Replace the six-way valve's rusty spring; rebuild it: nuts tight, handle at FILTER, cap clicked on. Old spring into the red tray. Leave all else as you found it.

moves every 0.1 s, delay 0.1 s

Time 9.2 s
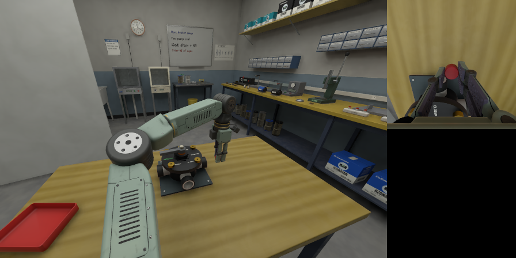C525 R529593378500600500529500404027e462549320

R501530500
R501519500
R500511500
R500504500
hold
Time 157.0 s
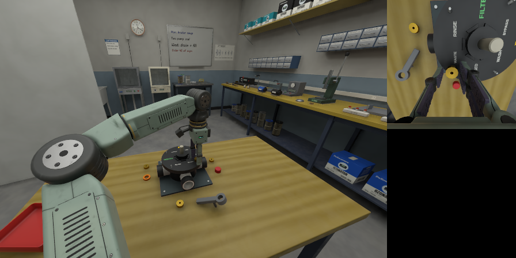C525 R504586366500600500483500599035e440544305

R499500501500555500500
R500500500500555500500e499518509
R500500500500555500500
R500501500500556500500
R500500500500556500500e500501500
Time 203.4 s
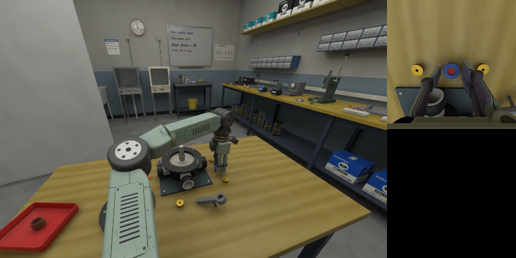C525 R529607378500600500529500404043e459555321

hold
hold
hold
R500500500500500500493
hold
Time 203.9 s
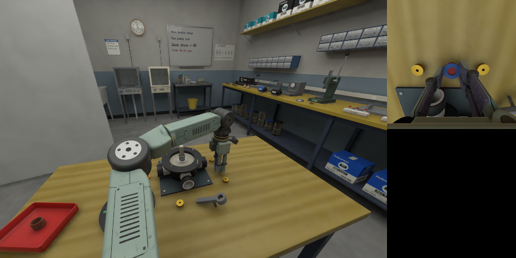C525 R529607378500600500529500404034e460555321

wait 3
R500497500
R500492500
R500478500
R499464500
R495452500
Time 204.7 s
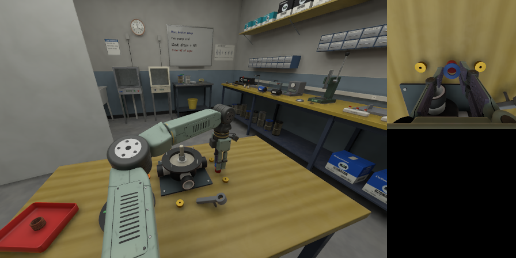C525 R529601378500600500529500404033e460553321

R491448500
R485447500
R479451499
R467458498
R458467498
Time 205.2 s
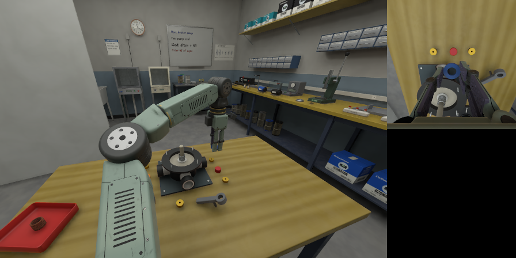C525 R522575378500600500529500404033e462542316

R450481498
R445493498
R445502498
R448506498
R461509498
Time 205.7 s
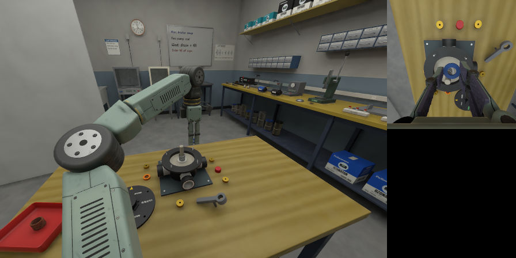C525 R496569377500600500529500404033e449540308

R475510499
R489507500
hold
hold
R500500500
R500501500
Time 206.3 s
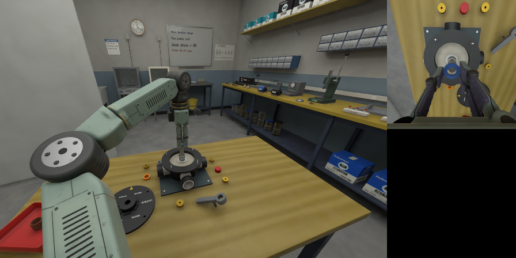C525 R487572376500600500529500404033e441542304

R500503500
R500505500
R500507500
R500509500
R500513500
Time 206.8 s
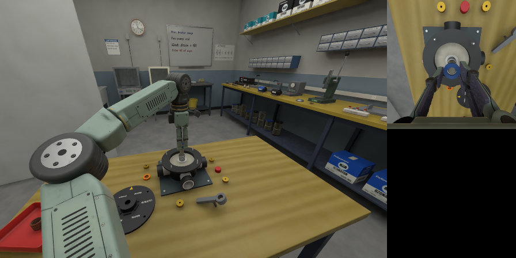C525 R486574376500600500529500404033e441543304

R500518500
R500522500
R500522500
R500517500
R500511500
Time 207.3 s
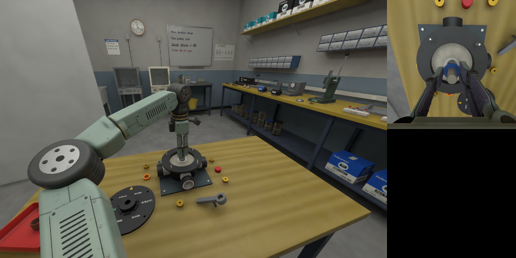C525 R487584376500600500529500404033e438547304

hold
hold
hold
R500500500500500500516
hold
hold
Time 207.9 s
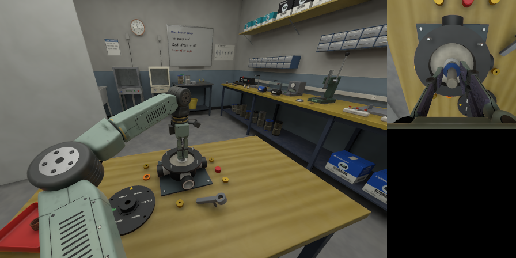C525 R486586376500600500529500404034e437548304

hold
hold
hold
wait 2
R500492500
R500482500
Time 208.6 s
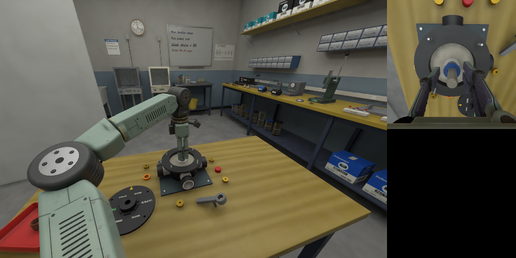C525 R486586376500600500529500404050e437548304

R500470500
R498464497500500500518
R487466487
R474473474
R464484465
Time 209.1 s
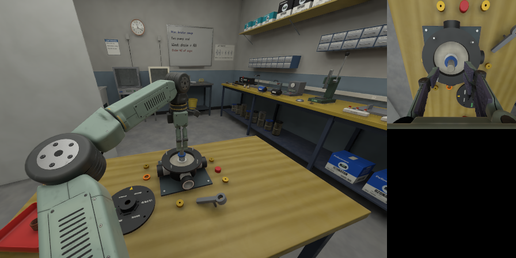C525 R486573375500600500529500404053e439542302

R461491461
R461497460
R460499460
R459503460
R460508461
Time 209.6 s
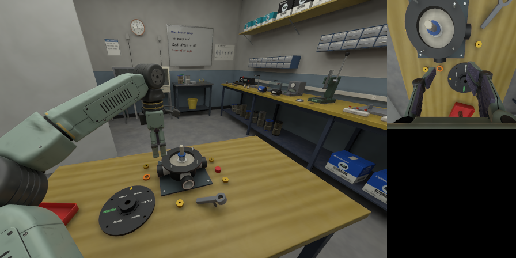C525 R465567355500600501529501404068e423541282

R461516462
R464524464
R470534470e481515457
R476543476e486511459
R483549482e489514469
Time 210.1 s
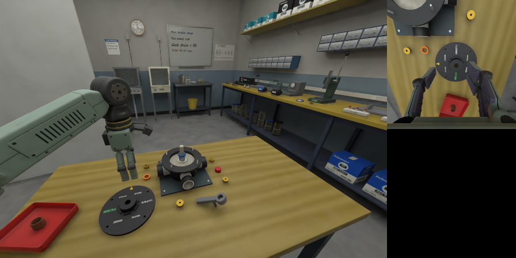C525 R448574338500600501529501404068e411549260

R489549489
R494542495
R498528498
R500515499
hold
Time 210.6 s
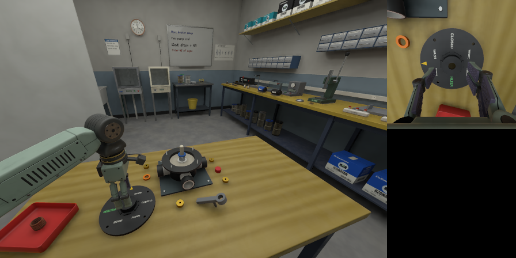C525 R441598331500600500529500404068e406558250

hold
hold
R500506500
R500513500
R500518500
R500518500
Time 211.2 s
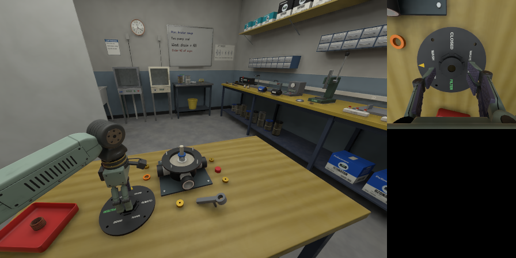C525 R441602331500600500529500404068e405559250

R500511500
hold
hold
R500500500500501500475
hold
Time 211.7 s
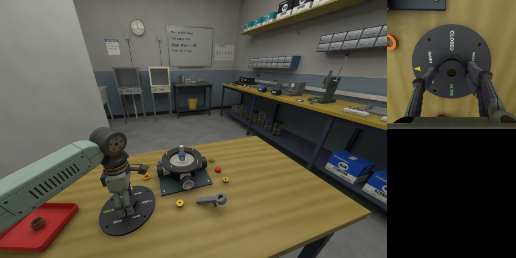C525 R441607331500600500529500404068e405562250

R500500500500500500500
hold
hold
hold
hold
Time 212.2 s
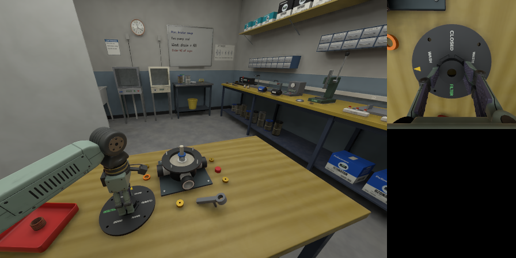C525 R441607331500600500529500404052e405562250

hold
hold
hold
R500497500
R500492500
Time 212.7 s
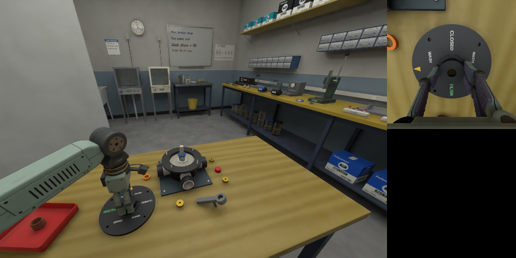C525 R441607331500600500529500404052e405562250

R500478501
R501464502
R504452504
R507447506
R511448510
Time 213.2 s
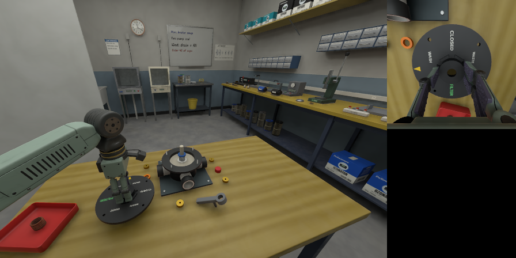C525 R442591332500600500529500404052e407555251

R515448515
R521454521
R527461527
R532471532
R536480536
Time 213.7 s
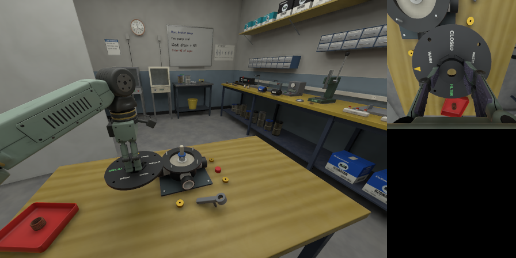C525 R452568342500600500529500404052e415541264

R538489538
R539495539
R538499538
R539502539
R539504539
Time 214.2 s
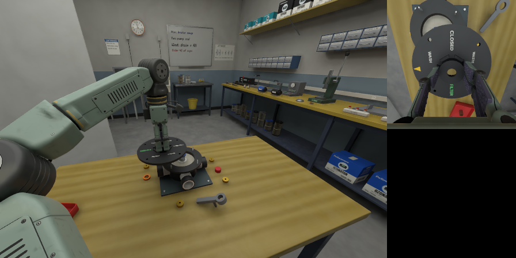C525 R472564361500600499529499404052e430535286

R536506536
R528508528
R517510518
R507507508
hold
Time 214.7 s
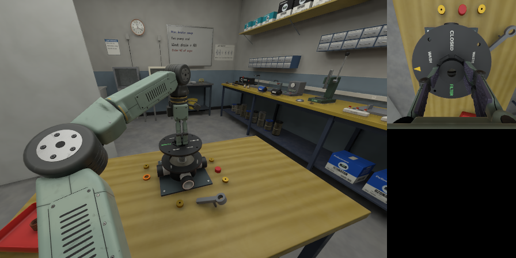C525 R486567376500600500528500404052e444537302

R500500500
hold
hold
R500501500
R500504500
R500506500
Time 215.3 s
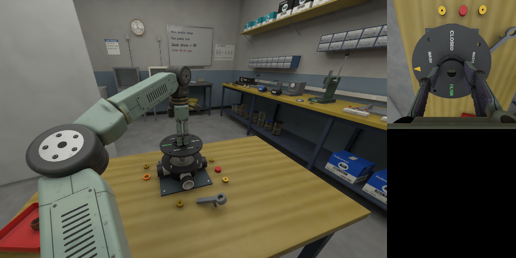C525 R487568376500600500529500404052e444537302

R499509500
R499514500
R500520500
R500523499
R500520499
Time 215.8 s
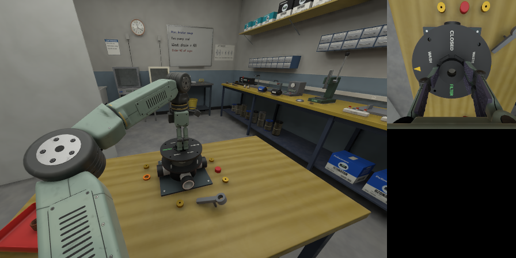C525 R487575376500600500529500404052e441540302

R500512499
hold
R500499500
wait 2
R500500500
R500502500
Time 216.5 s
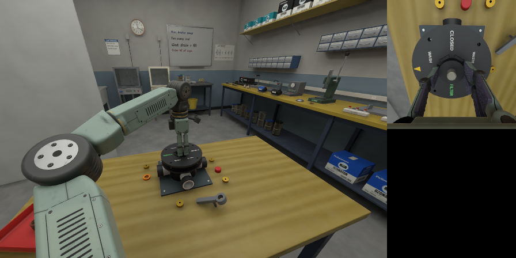C525 R487580376500600500529500404052e439542302

R500504500
R500504500
R500504500
R500505500
R500505500
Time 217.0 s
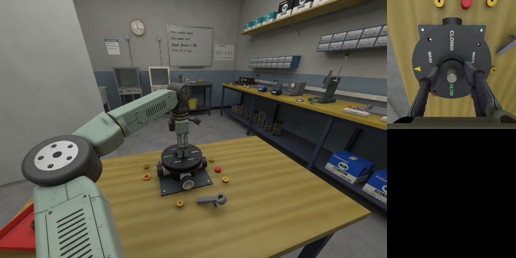C525 R487583376500600500529500404052e438543302

R500505500
R500504500
R500504500
hold
R500501500
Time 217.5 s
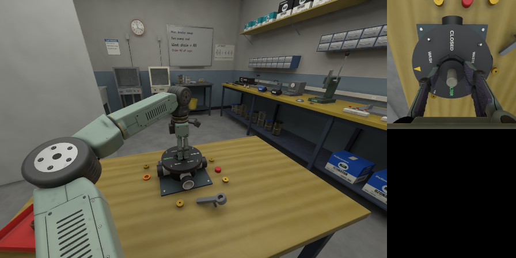C525 R487585376500600500528500404052e438545302

hold
hold
R500501500500500500516
hold
hold
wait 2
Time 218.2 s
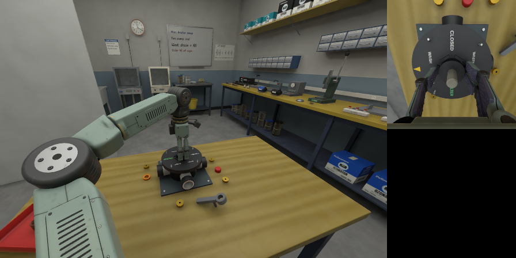C525 R487586376500600500528500404061e438545303

hold
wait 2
R500492500
R500482500
R500470500
R503464501500498500471
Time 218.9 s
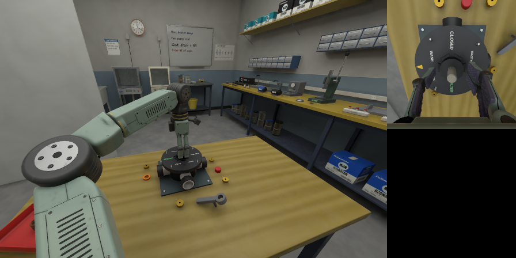C525 R486581376500600500529500404068e438543302

R515467508500488500500
R530475516500476500500e536489519
R541486523500467501500e543497526
R545495525500462501500e547500527
R546503525500460500500
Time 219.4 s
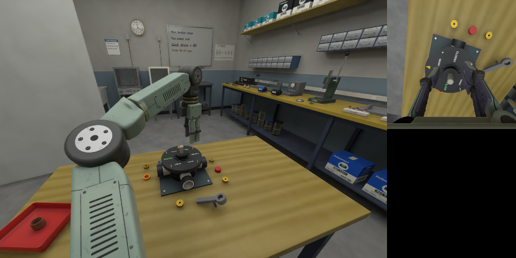C525 R497568382500600500555500416049e453538309

R546510524501460500500
R540523522501460500500
R535535519501460500500
R524545515501460500500
R517548510501461500500
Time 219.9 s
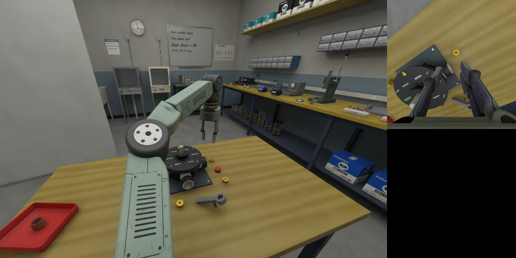C525 R520578394500600500598500479039e473541319

R510550506500462500500
R506547503500466500500
R502538501500475500500
R501525500501486499500
R500512500501494499500
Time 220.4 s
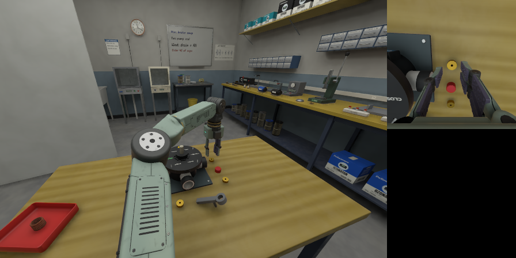C525 R524601396499600499594501534039e472549323

hold
hold
hold
R500506500
R500513500
R500519500
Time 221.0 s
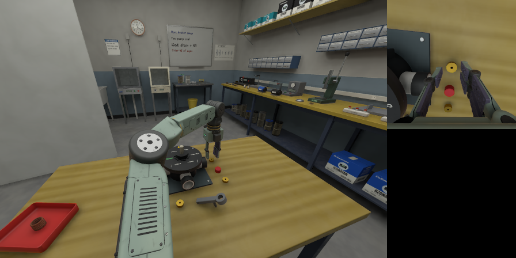C525 R524604396500600500593500537039e471550323

R500518500
R500511500
hold
hold
R500500500500500500480
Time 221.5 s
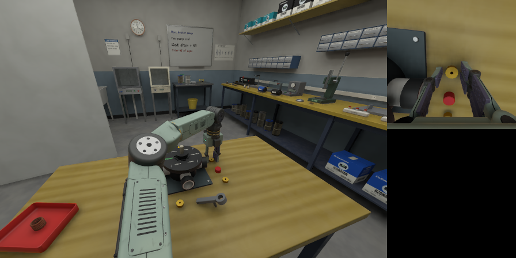C525 R524610396500600500593500537039e469553324

hold
hold
hold
hold
hold
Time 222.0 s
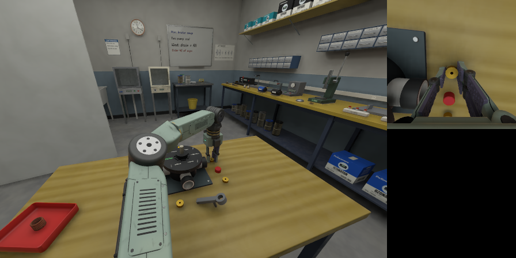C525 R524610396500600500593500537024e469553324

R500500500500500500494
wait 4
R500497500
R500492500500498500500
R499481500500488500500
R499469500500476500500
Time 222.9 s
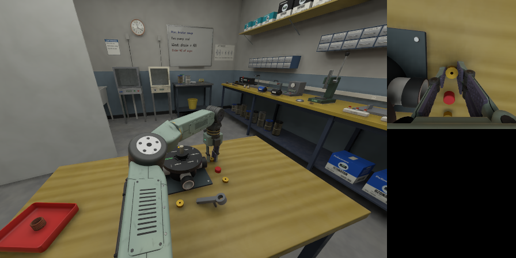C525 R524609396500600500593500538023e469552324

R497459500500463500500e508486496
R495454499500455500500e508486496
R489454498499452500500
R483456496499450500500
R474466494500451501500e491486490
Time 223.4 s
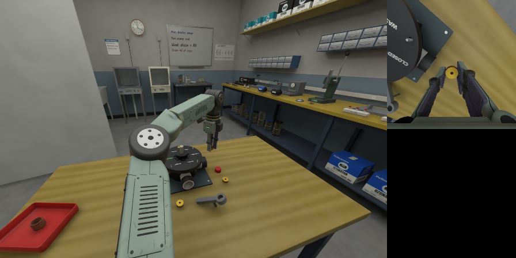C525 R521589396500600500550500586023e473545321

R464477492500451501500e478491489
R458491491500452500500e467499489
R459502491500455500500e465500487
R470511493499467500500
R481514496499478500500
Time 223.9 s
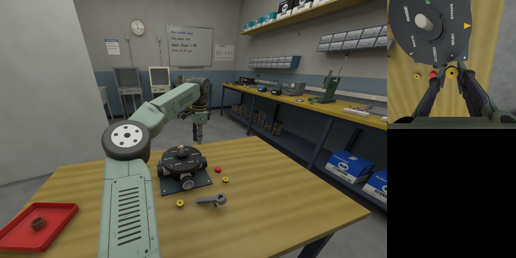C525 R506579392500600501476499597023e461541315

R493510499500490500500
R498504500
hold
hold
R500502500
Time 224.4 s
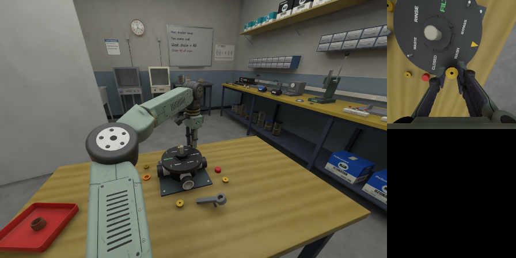C525 R499583391500600500451500587023e456541313

R500504500
R500505500
R500505500
R500506500
R500505500
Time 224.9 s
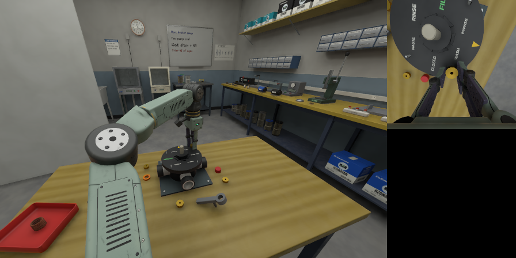C525 R499585391500600500451500587023e456542313

R500503500
hold
hold
R500501500500505500500
R500501500500514500500
R500501500499531500500
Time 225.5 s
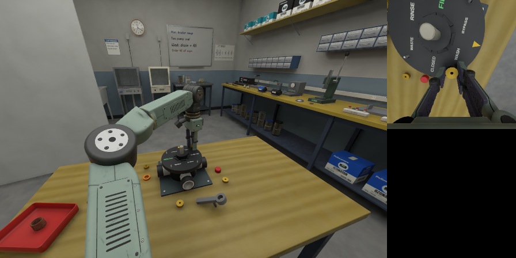C525 R499586391500600500451500587023e455542313

R500501500499548500500
R500501500500557500500
R500501500500559500500
R500501500500558500500
R500501500500559500500
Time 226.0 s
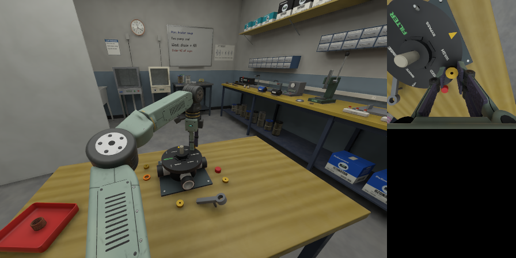C525 R499586391500600500530500595023e455546315

R500501500500559500500
R500501500499558500500
R500501500499559500500
R500501500500559500500
R500501500500559500500
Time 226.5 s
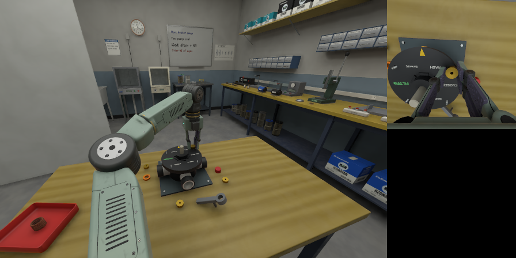C525 R499586391500600500597500522023e454550317

R500501500500558500500
R500501500500559500500
R500501499499559500500
R500501499499558500500
R500501499500559500500
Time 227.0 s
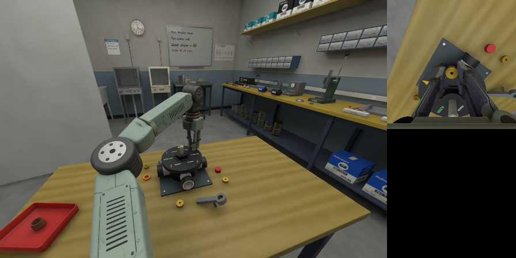C525 R499586391500600500576500435023e454553318

R500501499500558500500
R500501499500558500500
R500501499500559500500
R500501500500560500500e501499500
R500501500500560500500
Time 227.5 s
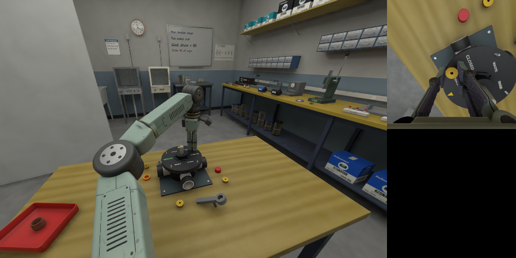C525 R499586391500600500473501404023e453556319

R500501500500558500500
R500501500500558501500
R500501500500556500500
R500501500500549500500
R500501500500539500500
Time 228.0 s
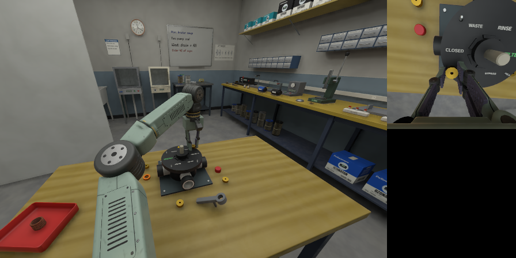C525 R499586391500600500403500474023e454556319

R500501500500522500500
R500501500500509500500
hold
hold
R500501500500494500511
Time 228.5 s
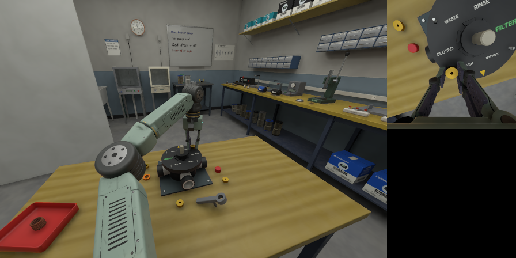C525 R499586391500600500401500511023e454557320

R500501500500486500500
R500500500500469500500
R500499500500452500500
R500499500500444500500
R499500501500442500500
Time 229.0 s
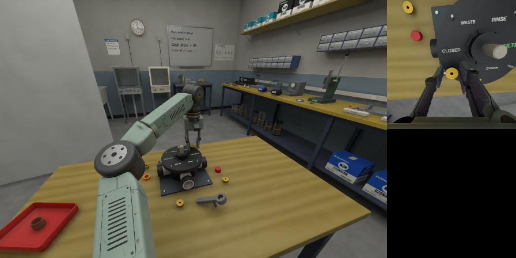C525 R499586391500600500405500470035e454556319

R500500501500441500500
R500500500500441500500
R500500500500441500500
R499499500500441500500
R499500500500441500500
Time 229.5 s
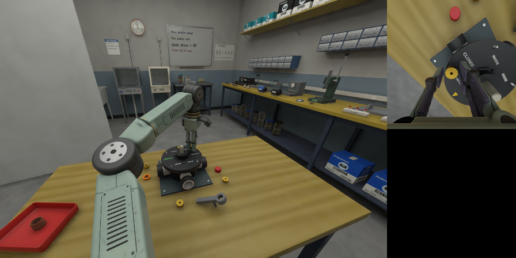C525 R499586391500600500476500403035e454553318

R500500500500441500500
R500500500500441500500
R500499500500440500500
R500500500500441500500
R499500500500441500500
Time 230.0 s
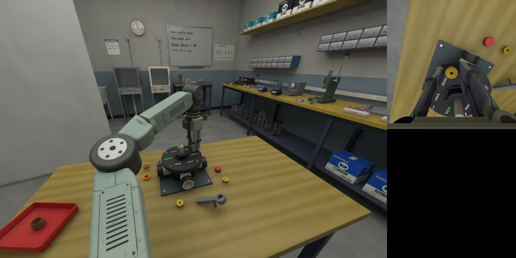C525 R499586391500600500572500430035e454550317

R500500499500442500500
R500500499500441500500
R500499500500441500500
R500499500500441500500
R500500500500441500500
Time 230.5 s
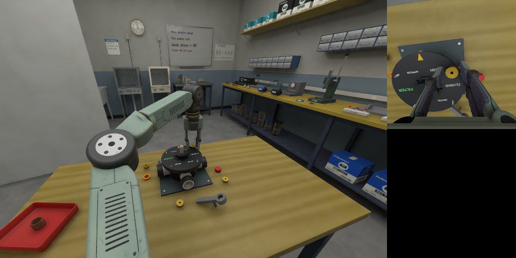C525 R499586391500600500596500527035e455545315

R500500499500441500500e500498500
R500500500500440500500
R501500500500442500500
R500500500500441500500e500501501
R501499500500442500500
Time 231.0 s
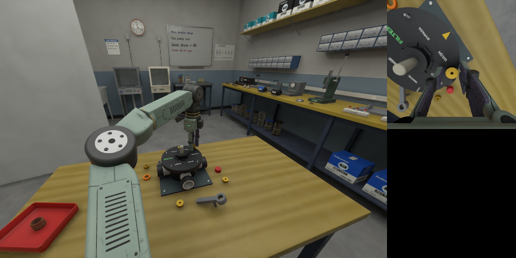C525 R499586391500600500526500597035e455543314

R500500500500450500500
R500500500500462500484
R500500499500483500500
R499500500500504500500
R500500500500530500500
